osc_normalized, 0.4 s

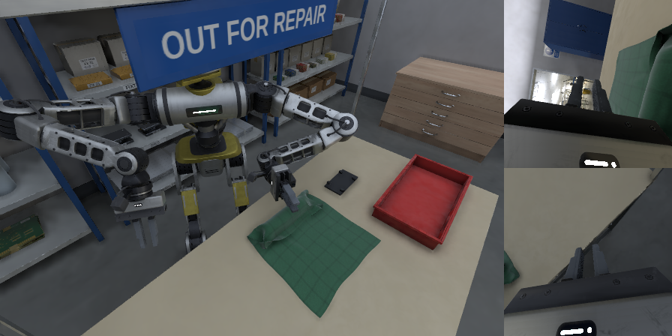R 464 -190 120, 47 0 -88, 0 -100 0, 18. L 440 209 129, 99 11 -1, -1 1 -100, 18. Base. Camera 880 -18 668, -75 17 -64, 23 97 0

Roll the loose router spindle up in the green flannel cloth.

[0.000, 0.000, 0.000, 0.000, 0.000, 0.000, 0.67, 0.034, -0.014, -0.116, -0.020, -0.014, -0.021, -0.45, 0.000, 0.000, 0.000]
